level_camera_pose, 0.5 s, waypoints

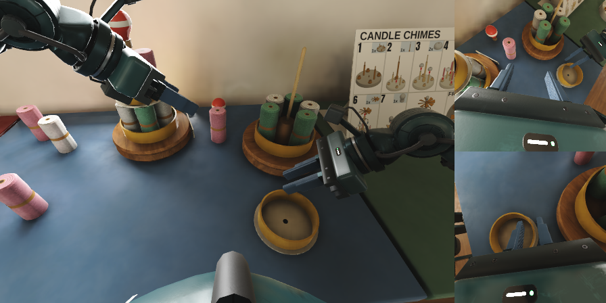R 127 324 259, -69 71 14, 20 0 98, 26. L -85 179 330, 57 70 42, 59 1 -81, 65. Base. Head 1 43. Camera 393, 0 68 73, 100 0 0
R532581315431571514520500598026 L479545333557570542559501419065 B500500500 E500500

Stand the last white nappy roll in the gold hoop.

L430549346562571534548500412066
